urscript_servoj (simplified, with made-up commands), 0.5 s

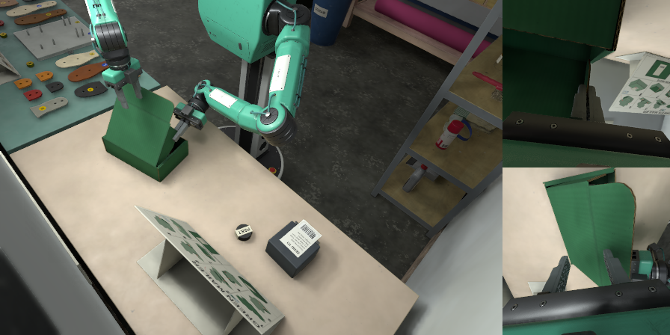R joints 108 14 -110 86 115 -69 -37, 604 29 252, -4 15 -99, -98 -21 0, 53. L joints 73 34 -114 127 -7 -105 114, 542 153 132, 92 20 -33, -22 98 -1, 2. Torso joints 667. Base. Camera 1036 839 987, -53 -37 -76, -67 74 11
right: servoj([1.8839, 0.2397, -1.9226, 1.4983, 1.9995, -1.2081, -0.6505])
right: rq_move(133)
left: servoj([1.2703, 0.5949, -1.9880, 2.2108, -0.1234, -1.8356, 1.9970])
left: rq_move(251)
set_torso([0.667])
set_base([0.000, 0.000, 0.0000])

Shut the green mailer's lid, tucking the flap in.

right: servoj([1.8830, 0.2620, -1.9321, 1.5822, 1.9693, -1.1734, -0.5835])
left: servoj([1.2691, 0.5950, -1.9882, 2.2101, -0.1267, -1.8357, 2.0001])
left: rq_move(255)
